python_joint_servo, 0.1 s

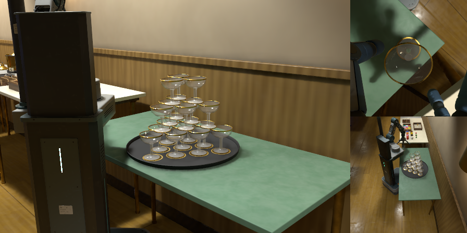R joints -78 82 19 134 0 27 -45, 375 142 830, 0 0 -100, 76 65 0, 105, tips 0 -62 158, 126 0 136, 0 62 157, -126 0 136. Torso joints 583. Base. Camera -1318 -444 1227, 96 6 -26, 6 -100 -2
arm.servo_j([-1.367, 1.440, 0.336, 2.337, -0.001, 0.467, -0.777])
arm.gripper.move(0.105)
arm.move_thumb(0.000, -0.062, 0.158)
arm.move_index(0.126, 0.000, 0.136)
arm.move_middle(0.000, 0.062, 0.157)
arm.move_ring(-0.126, 0.000, 0.136)
torso.move(0.583)
base.move(0.000, 0.000, 0.000)

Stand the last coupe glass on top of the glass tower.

arm.servo_j([-1.359, 1.431, 0.409, 2.340, -0.001, 0.390, -0.776])
arm.gripper.move(0.106)
